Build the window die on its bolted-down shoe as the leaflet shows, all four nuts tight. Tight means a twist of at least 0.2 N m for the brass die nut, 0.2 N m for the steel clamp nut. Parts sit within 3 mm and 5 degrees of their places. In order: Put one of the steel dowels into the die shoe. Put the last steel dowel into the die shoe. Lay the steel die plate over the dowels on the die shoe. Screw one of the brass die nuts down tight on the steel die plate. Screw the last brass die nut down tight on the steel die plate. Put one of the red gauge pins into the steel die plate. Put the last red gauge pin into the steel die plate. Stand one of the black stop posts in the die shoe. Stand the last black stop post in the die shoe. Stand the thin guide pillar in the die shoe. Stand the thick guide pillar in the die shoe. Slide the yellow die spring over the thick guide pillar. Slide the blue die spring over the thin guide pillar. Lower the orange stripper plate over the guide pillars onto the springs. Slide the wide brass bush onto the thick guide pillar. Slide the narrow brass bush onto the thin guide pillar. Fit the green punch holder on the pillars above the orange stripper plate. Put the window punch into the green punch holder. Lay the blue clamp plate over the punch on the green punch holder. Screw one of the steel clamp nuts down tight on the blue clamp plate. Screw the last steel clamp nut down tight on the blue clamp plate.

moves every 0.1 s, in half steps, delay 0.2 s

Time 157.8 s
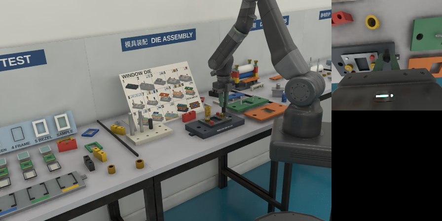C520 R565626599500600500586500552019e587489556

R501508498
hold
hold
R501500498500500500513
hold
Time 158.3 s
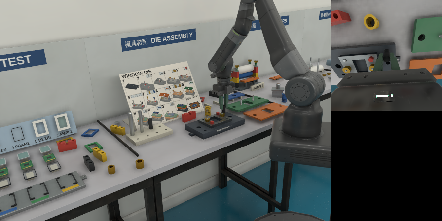C520 R565628599500600500586500552019e586490557

hold
hold
hold
hold
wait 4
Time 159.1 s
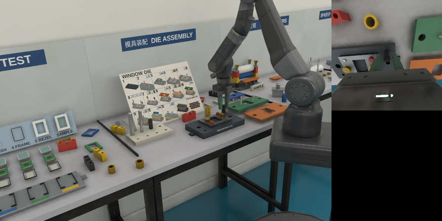C520 R565628599500600500586500552032e586490557

R501452498
R497408497
R480396491
R456412486
R429446479
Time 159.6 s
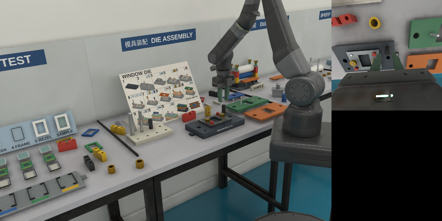C520 R563613599500600500586500552032e594483548

R408478473
R396500469
R396508469
R398510470
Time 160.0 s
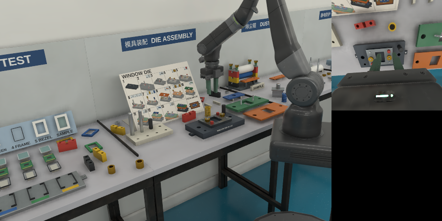C520 R544606593500600500586500552032e589484544

R398510470
R398510470
R398508470
R398508470
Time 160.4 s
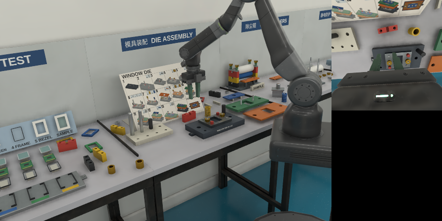C520 R521608587501600500586499552032e576490543

R398510470
R398510470
R400510471
R402510471
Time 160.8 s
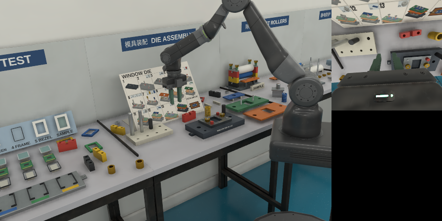C520 R498611580501600500586499552032e562498541

R404514472
R417524477
R435534481
R462534488
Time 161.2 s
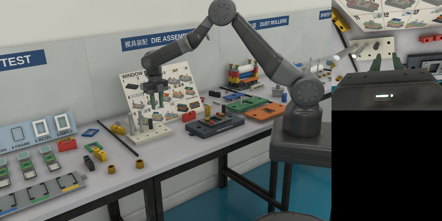C520 R477615575501600500586499552032e549510539

R483528494
R498514499
R502504501
hold
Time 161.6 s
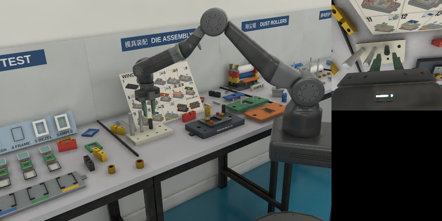C520 R471621573500600500586500552032e544516538

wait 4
R504498501
hold
hold
hold
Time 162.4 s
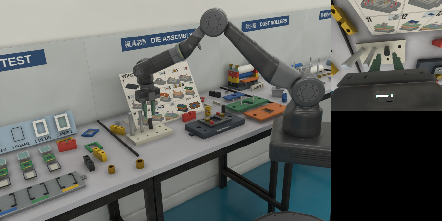C520 R471621573500600500586500552032e544516539

R503518499
R503536499
R502538501
R502530501
R503516499
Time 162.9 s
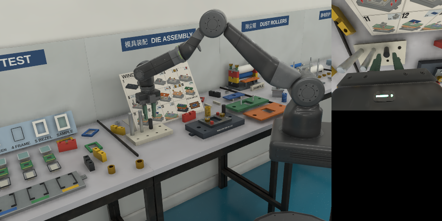C520 R471626573500600500586500552032e542518539

R503504499
hold
R502498501500500500468
hold
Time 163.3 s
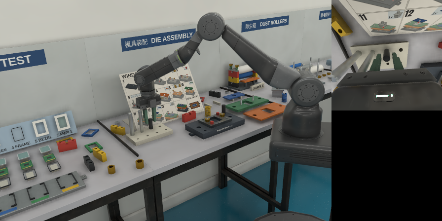C520 R472629573500600500586500552032e541519539

hold
hold
hold
hold
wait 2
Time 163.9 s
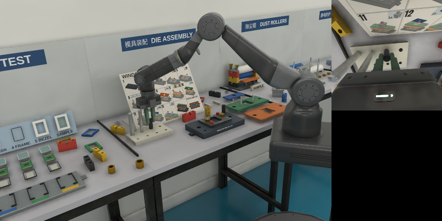C520 R472629573500600500586500552019e541519539

R500490500
R500480500
R503468499
R507460498
R528454493
R552454485
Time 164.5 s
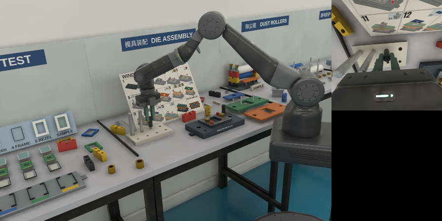C520 R471625573500600500586500552019e543516539

R575466476
R588482472
R595490470
R595492470
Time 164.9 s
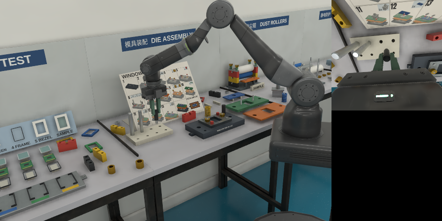C520 R484617569500600500586500552019e555504536

R594494470
R593494472
R588496472
R587498471
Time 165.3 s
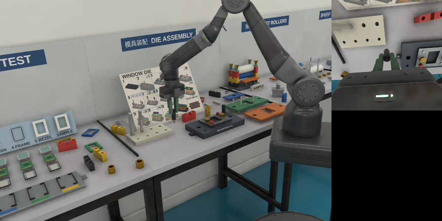C520 R505616563500600500585500552019e567493532

R582502472
R579504475
R571512479
R562518482
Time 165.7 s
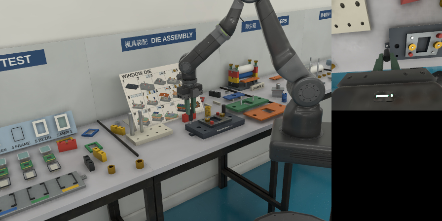C520 R523616557500600500585500552019e578486529

R541522487
R521522495
R507514498
hold
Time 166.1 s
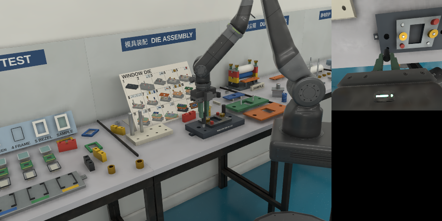C520 R534621553500600500586500552019e579485528

hold
hold
R502502501
R502508501
R503512499
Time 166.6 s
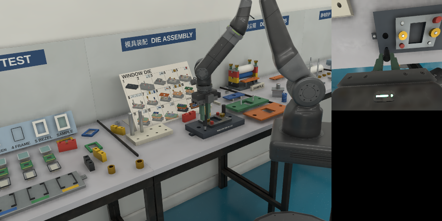C520 R534622553500600500586500552019e578486528

R501510498
hold
hold
hold
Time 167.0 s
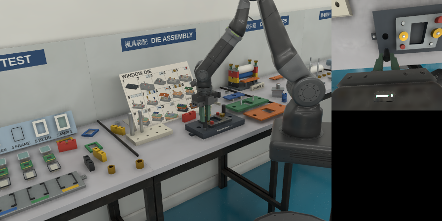C520 R534624553500600500586500552019e576487528

R503506499
R503514499
R503516499
R503512499
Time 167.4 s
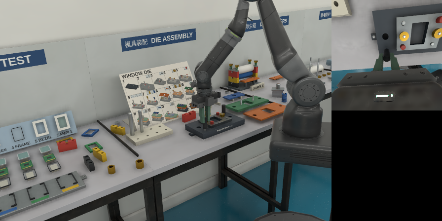C520 R534626553500600500586500552019e575488529

R503506499
R503502499
hold
hold
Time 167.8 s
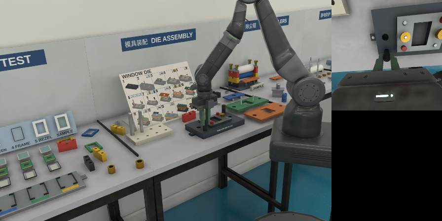C520 R534628553500600500585500552019e573489529

R503500499500500500513
hold
hold
hold
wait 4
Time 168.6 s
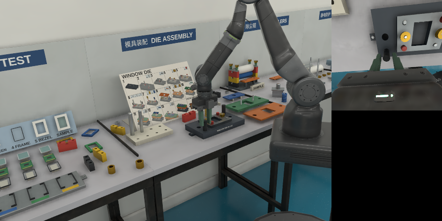C520 R535628553500600500585500552032e573489529

R500456500
R493416502
R468418506
R434446513
R412468515
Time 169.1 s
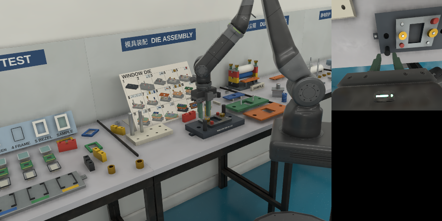C520 R531615554500600500586500552032e582484527

R405480517
R402486518
R402486518
R405486517
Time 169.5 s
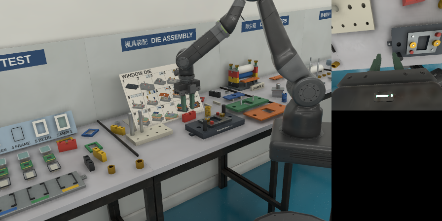C520 R511610558501600500586499552032e573489529

R405486517
R404486519
R402486518499500502497
R403484516
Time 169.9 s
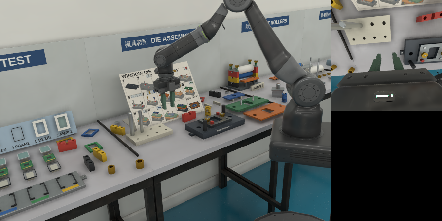C520 R489607562501600500586499552032e560498531

R405486517
R411496517
R423510515
R452530509
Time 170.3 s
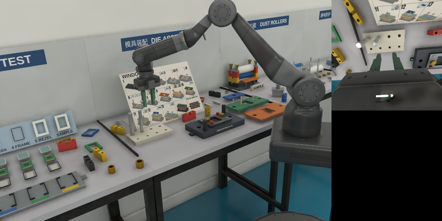C520 R467605565501600500586500552029e547511534

R482548504
R497556501
R502554501
R503544499
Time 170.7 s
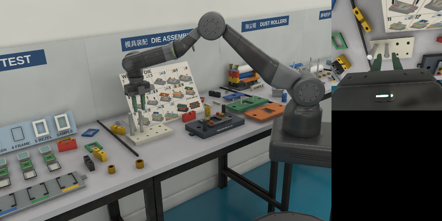C520 R461614567500600500586500552029e540520535

R503530499
R502514501
hold
hold
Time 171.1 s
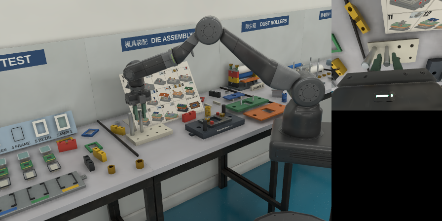C520 R461622567500600500586500552029e538522535

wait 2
R503516499
R503532499
R502536501
R502528501
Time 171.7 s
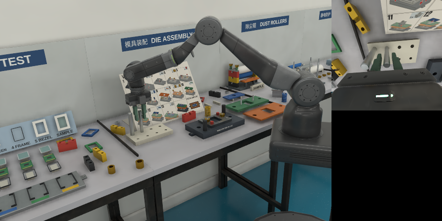C520 R461624567500600500586500552029e537524536

R502514501
hold
hold
R503498499502500501471
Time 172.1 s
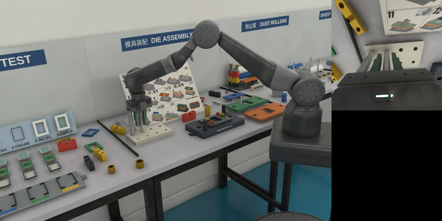C520 R461629567500600500586500552029e536526536

hold
hold
hold
hold
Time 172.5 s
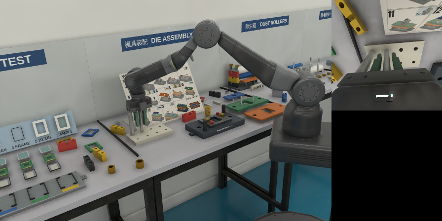C520 R461630566500600501586500552028e536526535

hold
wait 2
R502490501
R502482501
R502468501
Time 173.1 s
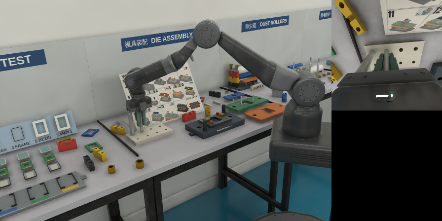C520 R461629567500600500586500552016e536525535

R508460501
R532454505
R563456514
R587464518
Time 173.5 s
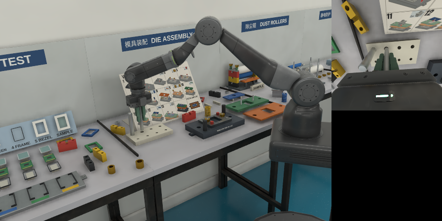C520 R463622567500600501586500552016e540520535

R601478521
R607484521
R607484521
R607484521
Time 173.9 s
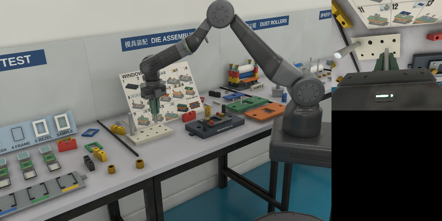C520 R484616571499600500585500552016e553505537

R605484520
R605484520
R605484520
R605484520
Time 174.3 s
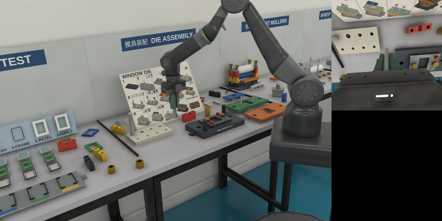C520 R507613576499600500586500552016e567494539

R605484520
R605484520
R605486520
R603488520
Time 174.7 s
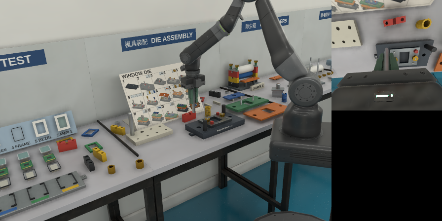C520 R530610581499600500585500552016e582486539

R600490518
R596496517
R591502518
R583514517
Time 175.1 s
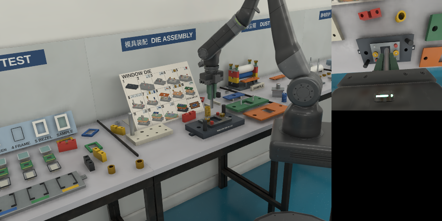C520 R552609585499600500585500552016e594481539

R574524514
R558538510
R540548506
R520544503
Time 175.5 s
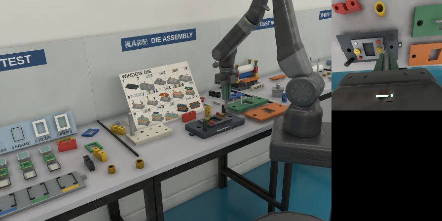C520 R569614589499600500586500552016e598481543

R508530501
R503514499
hold
hold
